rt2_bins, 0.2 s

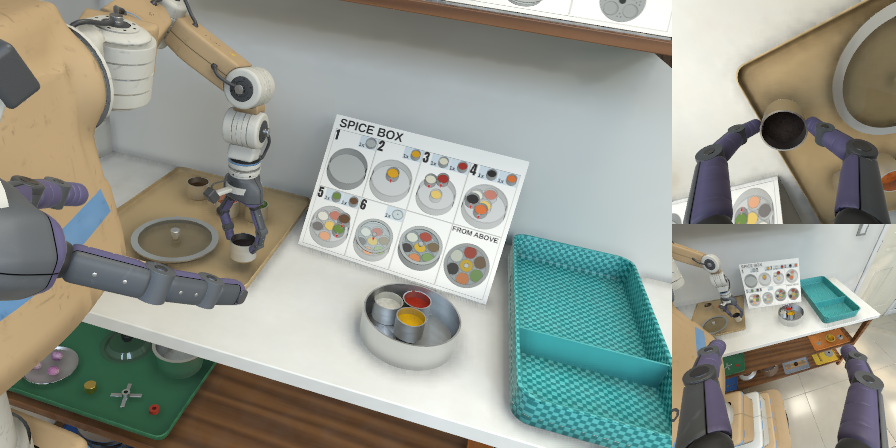R 279 -27 456, 18 86 -47, 96 -25 -8, 126, tips 0 -74 146, 0 74 147. L 74 555 69, 0 0 -100, -94 35 0, 48, tips 0 32 146, 0 -32 146. Base. Camera 473 -287 659, -21 84 -50, 94 31 12

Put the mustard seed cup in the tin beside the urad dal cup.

0 127 128 128 128 128 128 0 128 128 128 128 128 128 140 125 146 128 128 118 188 128 128 128 128 128 128 128 128 128
